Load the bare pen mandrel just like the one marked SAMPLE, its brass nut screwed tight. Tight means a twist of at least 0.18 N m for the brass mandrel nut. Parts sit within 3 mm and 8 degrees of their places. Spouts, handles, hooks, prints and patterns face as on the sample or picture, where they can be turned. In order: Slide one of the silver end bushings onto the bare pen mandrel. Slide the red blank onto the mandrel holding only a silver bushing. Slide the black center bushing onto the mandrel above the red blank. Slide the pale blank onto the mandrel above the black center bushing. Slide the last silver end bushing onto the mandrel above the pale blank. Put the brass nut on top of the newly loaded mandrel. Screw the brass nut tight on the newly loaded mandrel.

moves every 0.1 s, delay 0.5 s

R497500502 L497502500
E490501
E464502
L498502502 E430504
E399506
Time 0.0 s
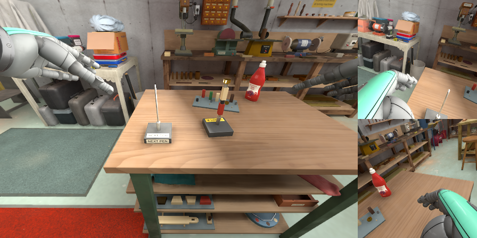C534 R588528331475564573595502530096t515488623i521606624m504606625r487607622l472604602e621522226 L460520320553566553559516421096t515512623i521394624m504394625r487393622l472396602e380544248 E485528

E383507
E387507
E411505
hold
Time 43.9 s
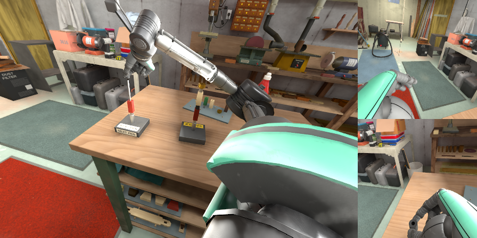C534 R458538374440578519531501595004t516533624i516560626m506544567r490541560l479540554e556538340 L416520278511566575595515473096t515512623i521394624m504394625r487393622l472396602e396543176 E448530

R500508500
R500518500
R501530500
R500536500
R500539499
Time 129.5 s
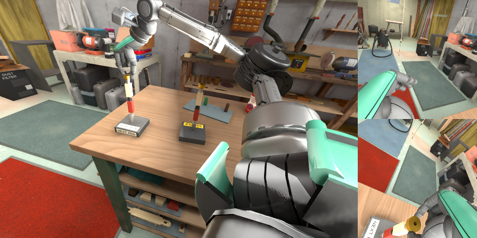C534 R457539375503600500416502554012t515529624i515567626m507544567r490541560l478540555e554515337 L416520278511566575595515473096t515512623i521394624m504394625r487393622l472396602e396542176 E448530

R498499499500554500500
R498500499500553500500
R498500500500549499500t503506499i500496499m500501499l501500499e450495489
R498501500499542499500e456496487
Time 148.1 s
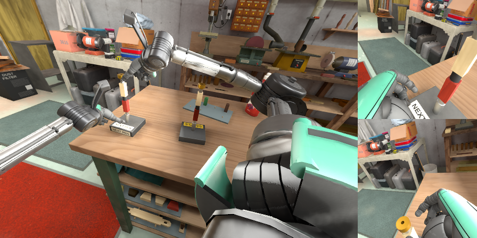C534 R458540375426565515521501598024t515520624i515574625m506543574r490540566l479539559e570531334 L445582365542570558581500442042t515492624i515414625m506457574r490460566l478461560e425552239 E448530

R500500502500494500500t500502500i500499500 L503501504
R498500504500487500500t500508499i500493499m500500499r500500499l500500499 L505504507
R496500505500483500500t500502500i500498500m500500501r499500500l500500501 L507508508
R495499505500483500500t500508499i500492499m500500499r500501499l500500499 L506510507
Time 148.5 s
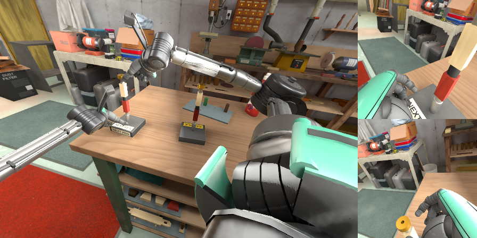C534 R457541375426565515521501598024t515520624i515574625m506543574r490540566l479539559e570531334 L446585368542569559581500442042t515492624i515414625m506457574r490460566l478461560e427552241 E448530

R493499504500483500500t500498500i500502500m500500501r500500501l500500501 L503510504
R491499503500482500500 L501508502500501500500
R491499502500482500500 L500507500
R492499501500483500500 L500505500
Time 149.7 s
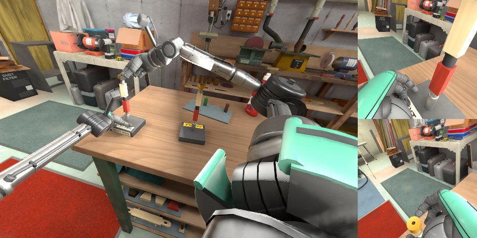C534 R452541376430566472464501593020t515523624i515572625m506543574r490540566l479539560e571532335 L449590372543569558581500441042t517492624i516414625m506457574r490460566l478461560e433554245 E448530

Lt496501500
R500501502
hold
Lt495501499i498500500
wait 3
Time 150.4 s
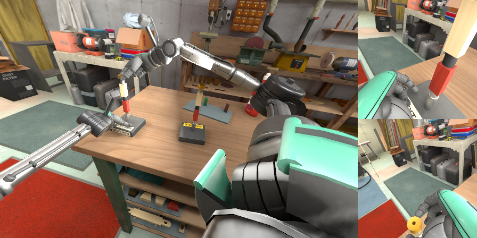C534 R452541376431566471462501593020t515523624i515572625m506543574r490540566l479539560e571532335 L449590371543569558581500441042t516493625i516414625m506457574r490460566l478461560e433554245 E448530

Rt500504500i500497500
R500500500499501500500
Rt500504500
Rt500503500i500497500 Lt495500500
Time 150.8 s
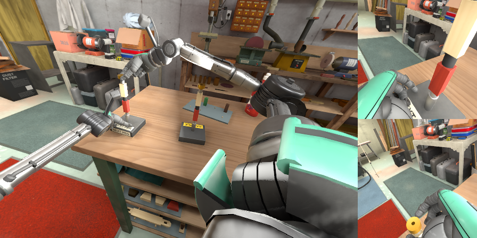C534 R452541376431566471462501593020t515523624i515572625m506543574r490540566l479539560e570532335 L449590372543569559581500441042t516493624i515414625m506457574r490460566l478461560e433554245 E448530

Rt500503500
Rt500503500i500497500
Rt500499500i500497500 Lt495501500
R500501501500502500500t500504499m500500499r500500499l500500499 Li500499500
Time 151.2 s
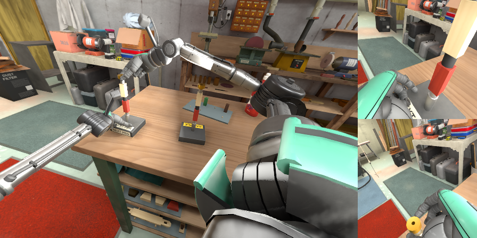C534 R452541376431566471463502593016t515525624i516570625m506543574r490540566l479539560e570532335 L449590372543569559581500441042t515493624i515414625m506457574r490460566l478461560e433554245 E448530

R500501500500508500500t501512497i501489497m500500497r500500497l500500497 Li500499500
R500501498500514500500t502521493i503481494l501500497 Li500499500
R500500498500519500500t502522493i503481493m500500497r500500497 Li499500500
R500500498500519500500i502480493m500500497r500500497l501501497
R499500500500513500500i502479493m500500497r500500497 Lt496501500
R499500501m500500497r500500497 Lt496502500
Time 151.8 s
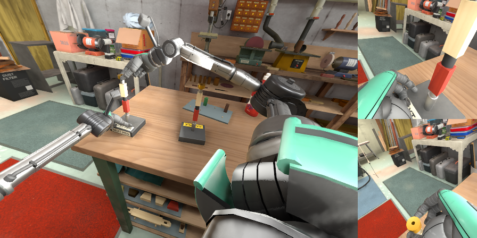C534 R452541376430566472464502593013t515527624i516567625m506543574r490540566l479539560e571532335 L449590372543569559581500441042t515492624i515414625m506457574r490460566l478461560e433554245 E448530

R500500501i503480493m500500497r500500497l500500498
Lt497502500
Rt504521493m500500497r500501497l500500498 Li499500500
R500500501500504500500
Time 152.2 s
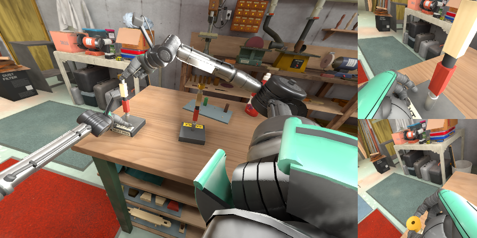C534 R452541376426566489486501599010t515530624i516566625m506543570r490540563l479539556e571532335 L449590372543569559581500441042t515492624i515413625m506457574r490460566l478461560e433554245 E448530

R500500499500512500500 Lt498502500i499500500
R500500499500514500500m500501498r499501499l500501499
R500500500500509500500 Lt499501500i500501500
Lt499493500i500507500m500500498r500500499l500500499
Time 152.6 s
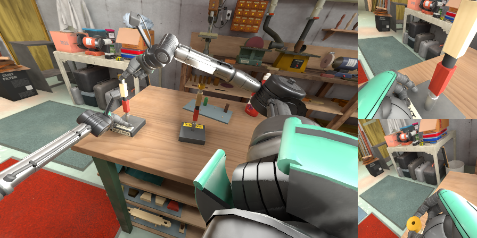C534 R452541376425566492491501600010t514530624i516566625m506543567r491540559l479540553e571532335 L449590372543569558581500441042t516492625i515414626m506457574r490460566l478461560e433554245 E448530

Rm500501499r500502499l500501499 Lt500486499i501514499m500500497r500500497l501500497
Lt500482499i501518499m500500497
R500500501500502500500 Lt499491499i500509499m500500497r500500497
R500500500500508500500 Lt498501500i499499500m500500497r500500497l501499498
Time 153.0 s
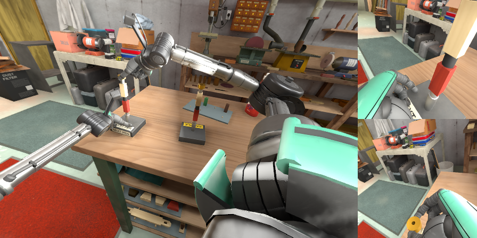C534 R452541376425566501503501600010t514530624i516566625m506544564r490541557l479540552e569531335 L449590372543569558581500441042t516493625i515414626m506457574r490460566l478461560e433554245 E448530

R500500499501514500500 Lt498507500i499493500m500500497l501500498
R500500499501512500500 Lt498509501i499492501m500500497r500500497l500500498
Lt498508501i499492501r500499498l500499498
Lt498506500i499493500r500498499l500499499
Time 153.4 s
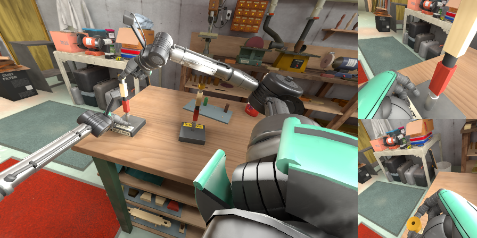C534 R452541376425566503505501600011t514529624i515566625m506545563r490543556l478542551e569531335 L449590372543569559581500441023t518480624i517427625m506457571r490460563l479461557e433554245 E448530

Lt498505500i499493500m500500501r500499501l500500501
Lm500500502r500500502l500501502
R500500501499505500500e496493500 Lt498504500i499495500m500500503r500500503l500501503
R499500500499513500500 Lm500500503
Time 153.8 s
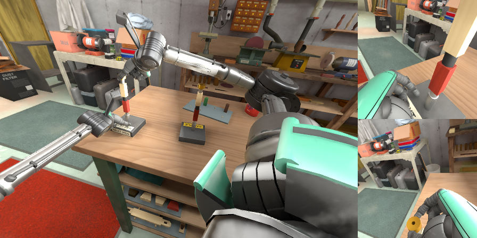C534 R452541376426565514519500598011t514530624i515566625m506545563r490543556l478542551e566529337 L449590372543569559581500441027t517483624i516425625m506457568r490460561l479461555e433554245 E448530

R499500499500514500500 Lr499500502
R499500500500509500500 Lm500500502l500500501
Li499497500
Lr500500501
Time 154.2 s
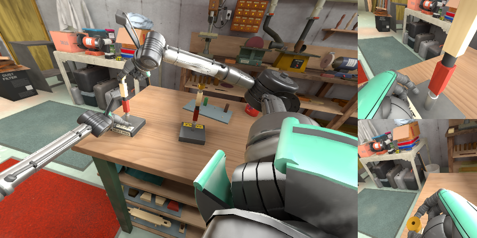C534 R452541376426565515520500598011t514530624i515566625m506545563r490543556l478542551e566529337 L449590372543569559581500441035t517488625i516419625m506457569r491459561l479460555e433554245 E448530

Lm500500501l501500501
R500500501500501500500t506521493
R500501500500508499500
R499501499500514499500
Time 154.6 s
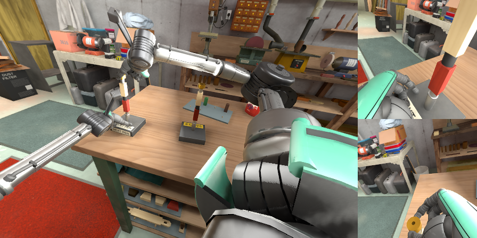C534 R452540375428565525534501594011t514530624i515566625m506545563r490543556l478542551e562525338 L449590371543569559581500441037t517490625i516418625m506457571r490459563l478461557e433554245 E448530

R499500500500512500500 Lt498502500
hold
hold
hold
R499500500500508500500
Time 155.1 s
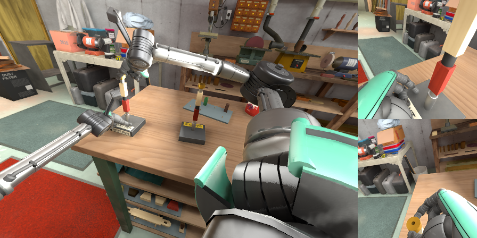C534 R452540375429565528537501593011t515529624i515566625m506545563r490543556l478542551e560524338 L449590371543569559581500441037t517490625i516418625m506457573r490459564l479461558e433554245 E448530

R499500499500515499500
R499500499500513499500
R499500500500506500500
hold
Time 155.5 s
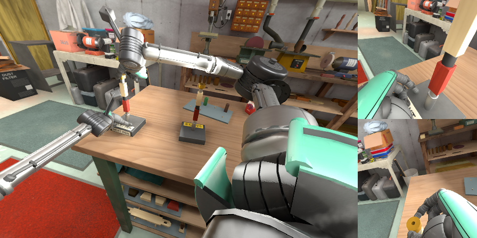C534 R452540375433565535547500588011t515529624i516566625m506545563r490543556l478542551e556522339 L449590371543569559581500441038t517490625i516418625m506457573r490459564l479461558e433554245 E448530

hold
hold
R499500500500508500500t505520493i503482494
R499500499500515500500e476488500
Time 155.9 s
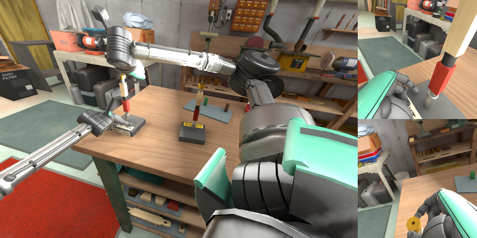C534 R452540375439565545558500581011t515529624i516566625m506545563r490543556l478542551e551519339 L449590371543569558581500441038t517490625i516417625m506457573r490459564l479461558e433554245 E448530

R498500499500513500500t505519494i502483495
hold
Rt504518495i501483495
Rt505517495
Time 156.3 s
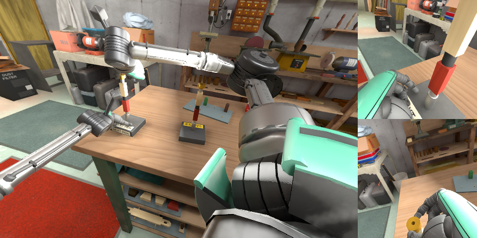C534 R452540375439565545559500581011t515529624i516566625m506545563r490543556l478542551e550519339 L449590371543569558581500441039t517490625i516417625m506457573r490459564l479461558e433554244 E448530

hold
R500501500500505499500
R499501500500512500500
R498500500500514500500
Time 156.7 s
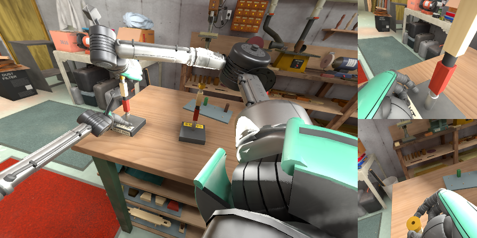C534 R452540375446564554570500571011t515530624i516566625m506545563r490543556l478542551e544516340 L449590372543569558581500441039t518490625i516416625m506457573r490459564l479461558e433554245 E448530

R498500500500509500500
hold
hold
Rt504513497i502488497
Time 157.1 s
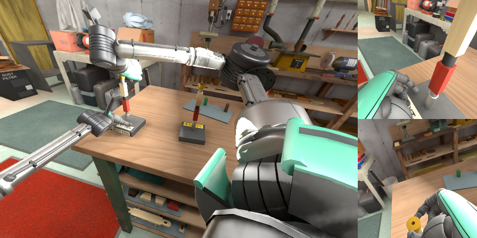C534 R452540375447564555571500570011t515529624i515566625m506545563r490543556l478542551e542516339 L449590371543569558581500441039t518490625i516416625m506457573r490459564l479461558e433554245 E448530

Rt501505499i500496499 L500504500
R500501501500499500500t500499500i500501500
R501501501499497500500t500499500i500501500
R501501502499492500500t500498500i500501500
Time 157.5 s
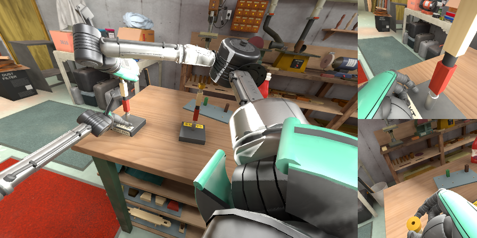C534 R452539375454564561580499560011t515529624i515566625m506545563r490543556l478542551e536514339 L449590371543569558581500441039t518491625i516416625m506457573r490459564l479461558e433554245 E448530

R501500502500487500500t500498500i500502500
R502500503500483500500t500496500i500504500
R502499503500481500500t500497500i500503500e532509499
R502499503500480500500t500497500i500501500m500499505r500500503l500498504
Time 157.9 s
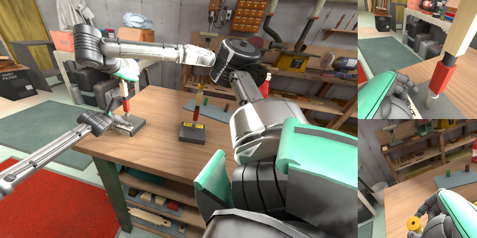C534 R452540375453564561579499561013t515528624i515568625m506545563r490543556l478542551e537514339 L449590372543569559581500441039t518490625i516415625m506457573r490459564l479461558e433554245 E448530

R502500502500480500500m500498507r500499504l500499503
R502501503500480500500m500499508r500498507l501498506
R501500503500479501500m500500506l500500503
R501500503500479501500t500499500m500500502r500500503l500500503
